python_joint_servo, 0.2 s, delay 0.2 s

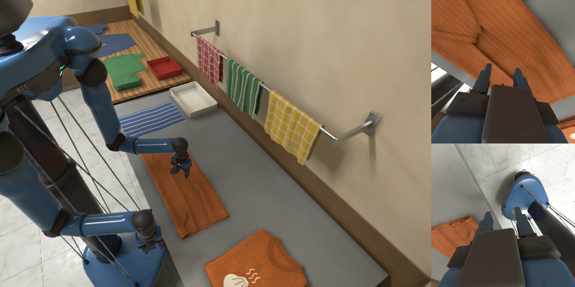R joints -11 -7 108 1 -102 69, 375 -154 103, -3 0 -100, -84 -54 3, 50. L joints 3 -7 108 -4 -105 69, 370 249 103, -8 7 -99, 95 -29 -10, 50. Torso joints 806. Base. Camera 734 -529 1133, -16 70 -70, 98 22 -1
right.servo_j([-0.198, -0.131, 1.882, 0.010, -1.784, 1.199])
right.gripper.move(0.050)
left.servo_j([0.061, -0.130, 1.877, -0.073, -1.824, 1.196])
left.gripper.move(0.050)
torso.move(0.806)
base.move(0.000, 0.000, 0.000)

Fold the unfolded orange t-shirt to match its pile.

right.servo_j([-0.251, -0.113, 1.884, 0.025, -1.740, 0.981])
left.servo_j([0.018, -0.056, 1.824, -0.074, -1.766, 1.126])
